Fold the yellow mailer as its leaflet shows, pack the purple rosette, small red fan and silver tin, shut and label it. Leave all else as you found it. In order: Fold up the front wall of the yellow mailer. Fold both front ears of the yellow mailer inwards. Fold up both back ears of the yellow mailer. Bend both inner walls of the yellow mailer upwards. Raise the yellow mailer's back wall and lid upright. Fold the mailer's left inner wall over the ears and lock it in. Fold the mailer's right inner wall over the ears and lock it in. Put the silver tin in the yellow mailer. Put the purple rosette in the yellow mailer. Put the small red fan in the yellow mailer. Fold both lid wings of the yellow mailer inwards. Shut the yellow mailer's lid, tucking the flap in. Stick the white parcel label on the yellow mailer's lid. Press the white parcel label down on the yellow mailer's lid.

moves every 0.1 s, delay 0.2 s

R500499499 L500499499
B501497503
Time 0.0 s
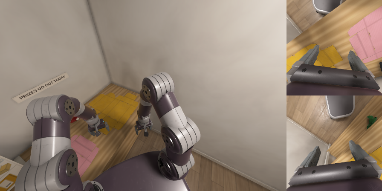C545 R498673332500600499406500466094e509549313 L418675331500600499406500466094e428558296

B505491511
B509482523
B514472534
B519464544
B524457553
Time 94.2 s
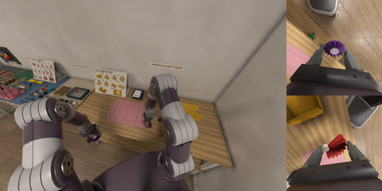C545 R509678351500600500454500411079e516557325 L407679324500600500406500467065e420559294

B500484469
B500477457
B500472447
B500468438
B500464430
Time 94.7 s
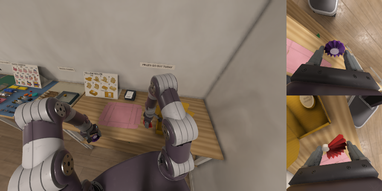C545 R510678351500600500454500411079e515557325 L408679324500600501406500467065e419559292

B500462426
B499460424
B499460424
B499461425
B499464430
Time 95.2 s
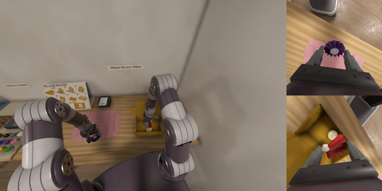C545 R509678350500600500454500411079e513557324 L407679323500600500406500467065e417559290

B500467437
B500472446
B500478456
B500484468
B500490481
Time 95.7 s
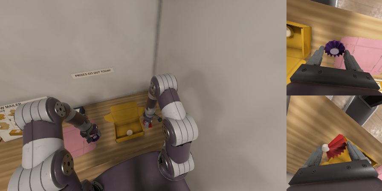C545 R509679350500600500454499411079e514557324 L407679323500600500406500467065e417559292

hold
hold
hold
hold
hold
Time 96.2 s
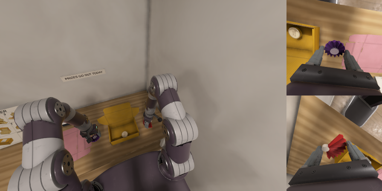C545 R509678351500600500454500411079e517557324 L407679324500600500406500467065e420559294

L523502513502500501500
L544505526503500501500
L554506532503500501500
L554506532504500501500
L554506533505500501500
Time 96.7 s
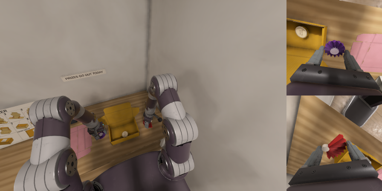C545 R509678351500600500454500411079e517557324 L421681332498600503406499466065e430562299

L553506532504500500500
L553506532504500500500
L553507531504500500500
L550510530504500500500
L542515527504500500500
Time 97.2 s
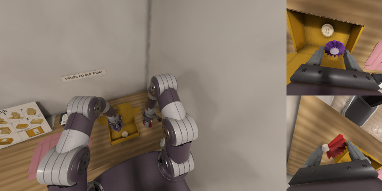C545 R509678351500600500454500411079e517557324 L449685350496599510406499466065e448569306

L525524518
L509532509
L500534504
L498533502501501500500
L498531500
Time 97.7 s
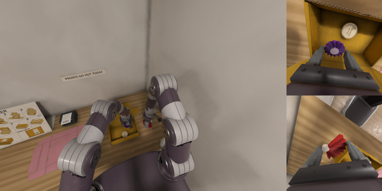C545 R509678350500600500454500411079e517557324 L461698359495599512406500466065e456584313

L499528500
L499521499
L499513499
L500505499
hold
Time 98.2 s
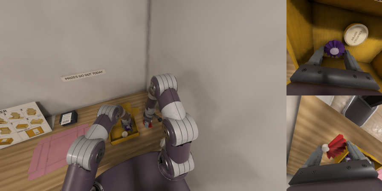C545 R509678350500600500454500411079e517557324 L460711359495599513406499466065e456594316

hold
hold
L499499499500500500517
hold
hold
hold
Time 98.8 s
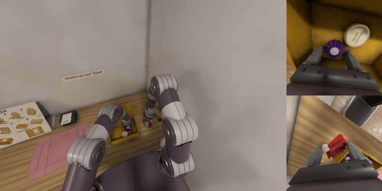C545 R509678350500600500454500411079e517557324 L460712359495599513406500466082e457595316

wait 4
L500484498
L500457497
L498439492
L492437486
L477450477498499499500
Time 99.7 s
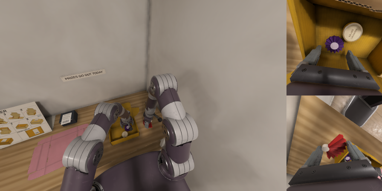C545 R509678350500600500454500411079e517557324 L460700358495599513406500467082e456588314

L458473469496500499500
R485501497501500501500 L445488464495500499500
R460503494501500502500 L440493462495500499500
R442505491502500503500 L440493461495500499500
R436505489502500504500 L440494461495500499500
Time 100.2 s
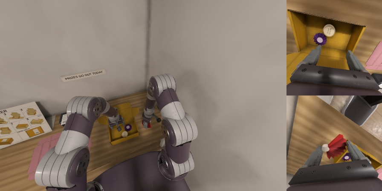C545 R501679350499600500454500411079e512558324 L438682343497600508406500466082e440565302

R436506489502500504500 L441493461495500499500
R437506489502500504500 L442493462495500499500
R437506489502500505500 L455495470
R436505490501500505500 L477497484498499501500
R438507490501500505500
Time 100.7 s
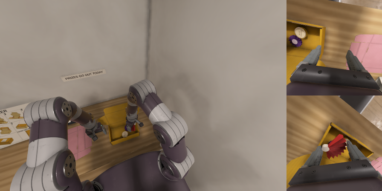C545 R468683345493600504453501411079e493564319 L410679325501600501406501467082e422560294

R441510491502500505500 L501499499499500501500
R455517494
R475528500
R492534503
R499534503
